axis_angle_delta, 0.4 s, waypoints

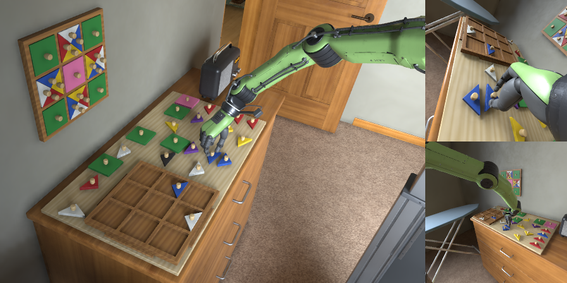R 112 -671 40, 1 0 -100, 96 -27 1, 12, tips 15 27 124, 16 66 125, 6 44 74, -10 40 66. Base. Camera 900 -165 802, -66 -43 -61, -61 78 11

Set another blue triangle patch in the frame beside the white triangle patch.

position: 0.1 -0.2 -0.2; rotation: -0.69 0.09 -0.72 0.7; gripper: 0.1; thumb: 0.0 0.9 0.0; index: 0.0 -0.8 0.0; middle: 0.0 0.0 0.0; ring: 0.0 0.0 0.0
base: 0.0 0.0 0.0
